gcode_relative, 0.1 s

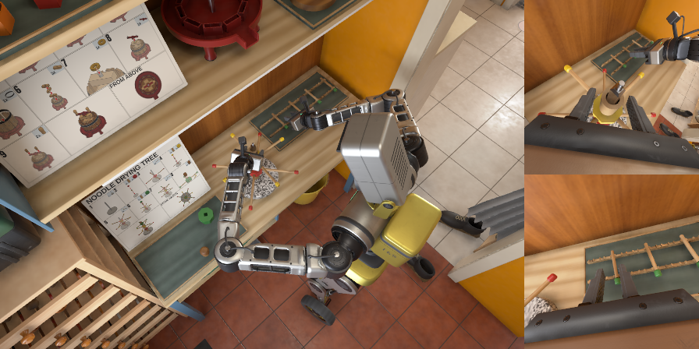R 556 -271 129, 75 -14 -64, -18 -98 0, 26. L 525 12 243, 30 -71 -64, -92 -39 0, 56. Base. Camera 41 527 1471, 29 -33 -90, -78 -62 -2

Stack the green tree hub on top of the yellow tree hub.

T2 G91 G1 X-2.6 Y7.5 Z2.5
